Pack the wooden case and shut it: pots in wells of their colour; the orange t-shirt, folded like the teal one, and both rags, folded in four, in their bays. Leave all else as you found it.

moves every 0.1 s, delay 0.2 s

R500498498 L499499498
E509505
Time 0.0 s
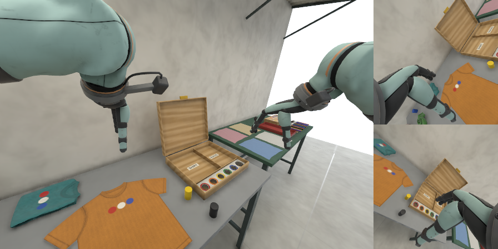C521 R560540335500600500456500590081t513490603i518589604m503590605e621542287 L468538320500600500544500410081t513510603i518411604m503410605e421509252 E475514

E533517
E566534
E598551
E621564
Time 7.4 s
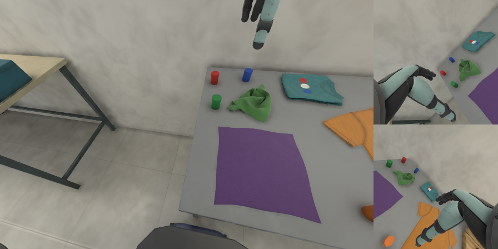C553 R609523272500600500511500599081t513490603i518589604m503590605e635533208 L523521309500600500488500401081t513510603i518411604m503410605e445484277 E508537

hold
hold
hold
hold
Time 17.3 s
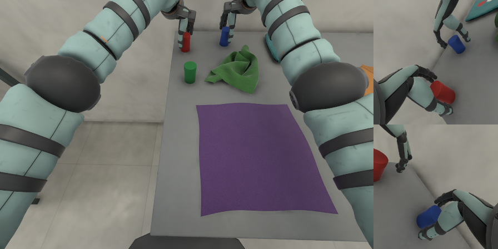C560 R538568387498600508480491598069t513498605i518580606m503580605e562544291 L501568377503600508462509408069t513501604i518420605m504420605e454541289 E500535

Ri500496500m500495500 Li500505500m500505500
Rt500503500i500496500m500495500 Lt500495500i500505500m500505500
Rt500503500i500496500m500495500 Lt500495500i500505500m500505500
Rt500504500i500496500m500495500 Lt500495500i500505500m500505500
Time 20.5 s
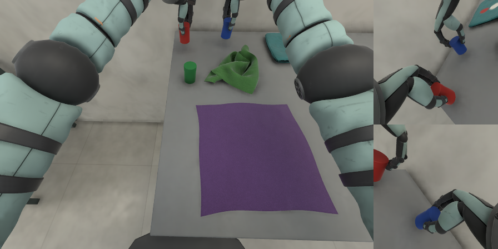C560 R538559387498600508480492598030t513515604i518557605m503557605e560537291 L501559377503600508462509408029t513483604i517442605m503440606e456535289 E500535

R500485495i499487496 L499485496
R499488494 L499488496
R499493494 L498493495
R500496494500500499500 L498496495
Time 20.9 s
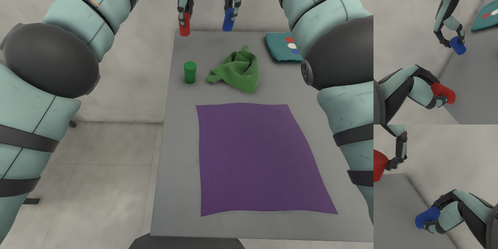C560 R538553387498600508480492598030t513515605i518557605m504557605e556528290 L501553378503600508462508408029t513483604i517442605m503440606e460530288 E500535

hold
hold
R501499494 Lt500479495i500513497m501509497
hold
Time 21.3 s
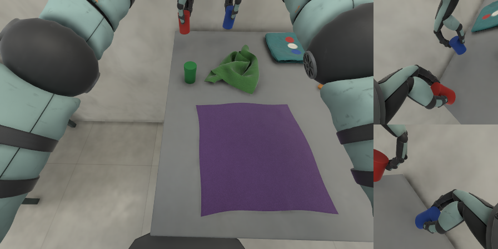C560 R538552387499600508480492598030t513515605i518557605m504557605e554525289 L501552377503600508462509408029t513483604i517442605m503440606e461529287 E500535

hold
hold
Rt502522494e504508501
hold
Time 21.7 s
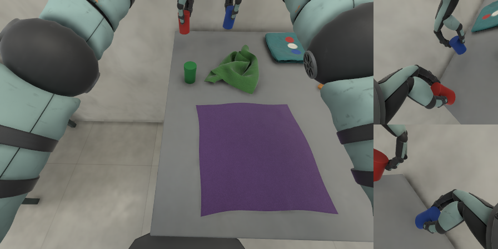C560 R538552387499600508480492598030t513515605i518557605m504557605e554525289 L501552377503600508462509408029t513483604i518442605m503440606e460529287 E500535

R500500494
hold
hold
hold
R499499490 L496498492500500499500
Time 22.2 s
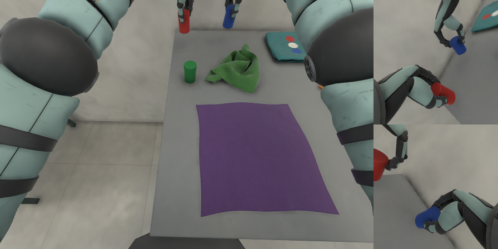C560 R538552387499600508480492598030t513515604i518557605m504557605e555526289 L501551377503600508462509408029t512483605i518442605m503440606e460528287 E500535

R499498482501499500500 L492498485
R501499470 L487499476500499500500
R501498461e528545497 L482497469500498500500e455520503
R501496457500499499500 L479496464500498500500
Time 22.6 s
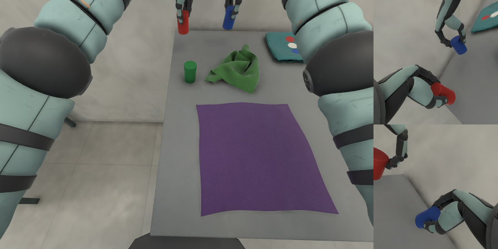C560 R537552384499600509479491597030t513515604i518557605m504557605e563536291 L499551375504600508462509408029t512483605i518442605m503440606e453533289 E500535

R501495455501499499500 L477496463500498500500
R501497456501499499500 L477497464499497500500
R500498457 L478498464
R500497457499499499500 L479497465499498500500
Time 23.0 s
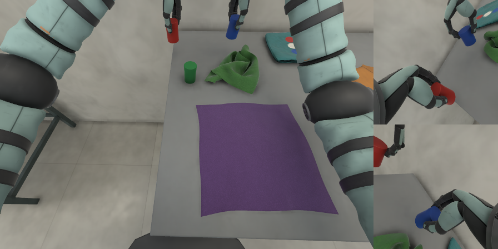C560 R538551367500599511478489597030t513515604i518557605m504557605e575554289 L491551361503599510465510407029t512483605i518442605m503440606e433541289 E500535

R500497457499498499500t502521495m500491496 L479496465499497500500
R501497457500499499500 L478496464499497500500
R501496457500499499500 L478497464
R500498499500500500500 L506499508500501500500
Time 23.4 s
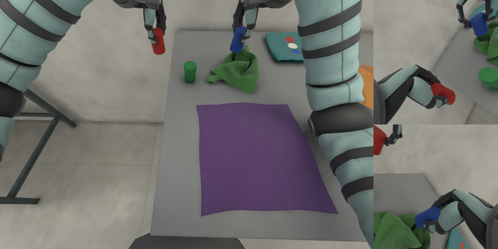C560 R539551349501599512476488596030t514515604i518557605m504557605e583562286 L482551346503599510469510405029t512483605i518442605m503440606e417543284 E500535

R500498498 L515499523
hold
hold
Lt502478494
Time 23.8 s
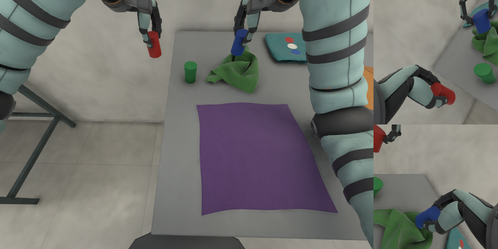C560 R539551347501599513476488596029t514515604i518557605m503557604e583562285 L480551344503599510470510405029t512483605i518442605m503440606e415543283 E500535

R500496498 L500496498
R500490497e505489497 L500491497e501492498
R500482497501500500500e510475493 L500483497501500500500e501481494
R500475496e510466489 L500474496e502472491
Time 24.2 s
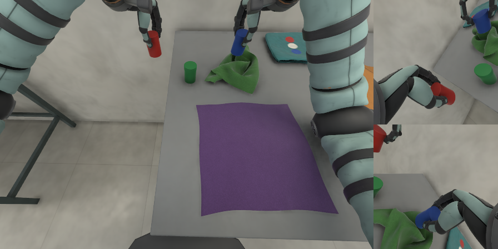C560 R539550346501599513476488596029t514515604i518557605m503557604e584562285 L480550344503599510470510405029t512483605i518442605m503440606e415543283 E500535

R500472495t500522495m501492497e507463488 L500471496e504470491
R500471497e504463489 L500471497e506471491
R500476499e501469489 L500477499e506475492
R500480500501500500500e500473490 L500480500e506477492
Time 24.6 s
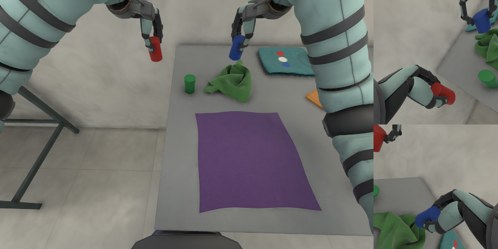C557 R538551351501599514476487596029t514515604i518557605m504557604e588558288 L480551349503599511470511405029t513483605i518442605m503440606e415541286 E500535

R500480500e499475490 L500481500e506478492
R500480499e498475491 L500480499501500500500e506478492
R500479498e497474491 L500479499e506478492
R500479498e496474492 L500479499e508479493
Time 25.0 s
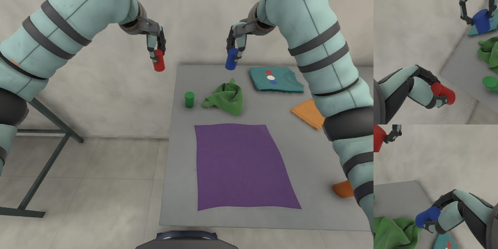C553 R538555359501599515476486596030t514515604i518557605m504557604e589558291 L480555357503599511470511405029t513483605i518442605m503440606e417544289 E500535

R500481499499500500500e496474492 L500481499e508480493
R500483500e495475492 L500483500e508481493
R500483500e495476492 L500484500499500500500e508481493
R500488500e496480492 L499488500e508484494
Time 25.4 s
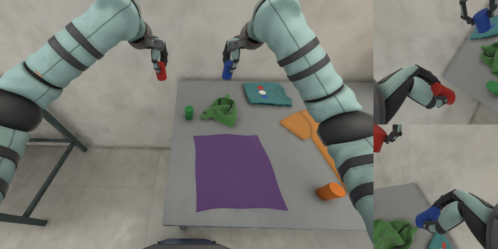C549 R538560367501599514476487596030t514515604i518557605m504557604e588559294 L480560364502599511470512405029t513483605i518442605m503440606e419547293 E500535

R500496500499500500500e497489495 L500495500e506493497
L500500500
R500500500
hold
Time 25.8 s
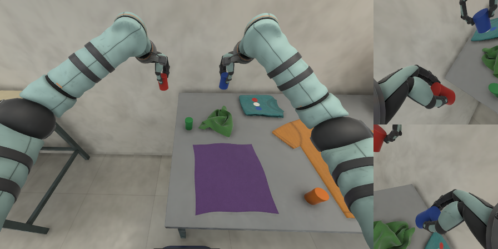C546 R538566374501599513476488596030t514515604i518557605m504557604e587561297 L480566371502599510470511405029t513483605i518442605m503440606e421551297 E500535

hold
hold
B500499500
B500496500
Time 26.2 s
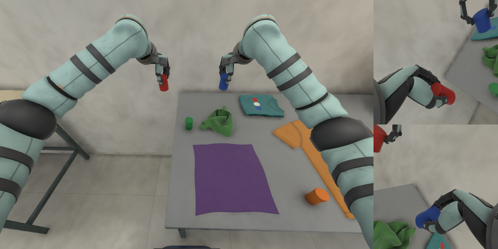C547 R538567373501599512476488596030t514515604i518557605m504557604e587561297 L480567371502599510470510405029t513483605i518442605m503440606e421551296 E500535

B499491500
B499487500
B498483500
B498479500
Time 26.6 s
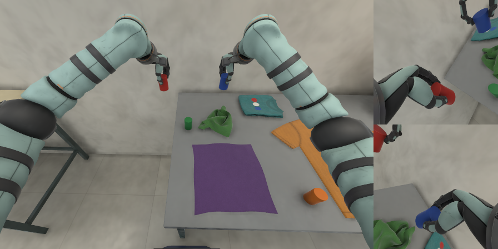C547 R538566373502599513476488596030t514515604i518557605m504557604e588561297 L480567371503599510470511405029t513483605i518442605m503440606e422551296 E500535

B498475500
B498471499
B497467499
B497463500
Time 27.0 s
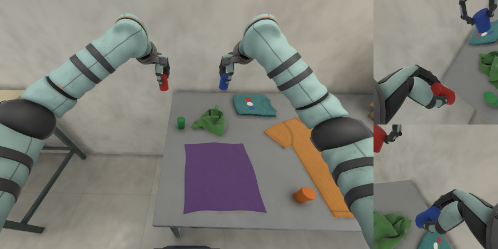C547 R538566373501599513476488596030t514515604i518557605m504557604e587561297 L480566371503599510470511405029t513483605i518442605m503440606e421551296 E500535

B496459500
B496456500
B496453500
B496449499
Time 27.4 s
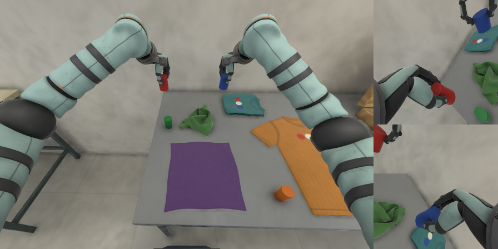C547 R538566373501599513476488596030t514515604i518557605m504557604e590561297 L480566371503599510470511405029t513483605i518442605m503440606e424550296 E500535

B495446499
B495443500
B495441500
L501497498 B495439499
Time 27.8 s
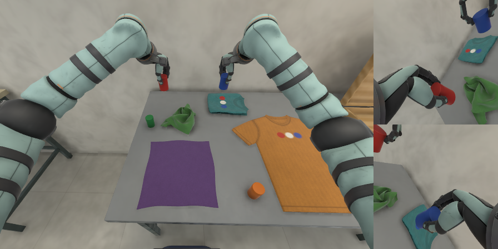C547 R538566373501599513476488596030t514515604i518557605m504557604e587561297 L480567371503599510470511405029t513483605i518442605m503440606e421550296 E500535

B494436499
B494434499
B494433500
B494431500
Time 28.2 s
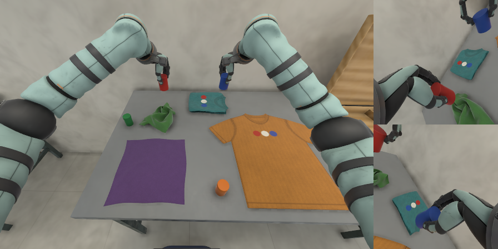C547 R538566373501599513476488596030t514515604i518557605m504557604e587561297 L480566371503599510470511405029t513483605i518442605m503440606e421550296 E500535

B494430499
B494428499
Lt503478494i499512496 B494428499
B494427500
